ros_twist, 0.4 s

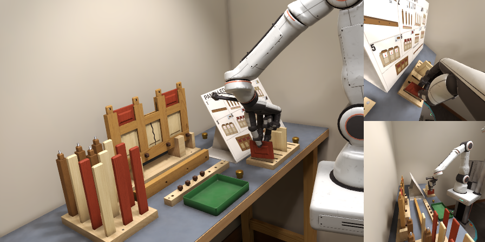R 394 -199 98, -8 1 -100, -29 -96 1, 3, tips 22 53 177, 34 76 179, 10 77 178, -14 61 79, -31 60 72. Base. Camera 99 1050 610, 42 -85 -30, -91 -41 -11

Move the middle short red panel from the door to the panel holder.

twist: {linear: {x: 0.000, y: 0.010, z: -0.016}, angular: {x: -0.08, y: 0.00, z: -0.07}}
gripper: {position: 0.000}
thumb: {thumb_x: 0.000, thumb_y: 0.000, thumb_z: 0.000}
index: {index_x: 0.000, index_y: 0.000, index_z: 0.000}
middle: {middle_x: 0.000, middle_y: 0.000, middle_z: 0.000}
ring: {ring_x: 0.000, ring_y: 0.000, ring_z: 0.000}
little: {little_x: 0.000, little_y: 0.000, little_z: 0.000}
cmd_vel: {linear: {x: 0.000, y: 0.000}, angular: {z: 0.000}}
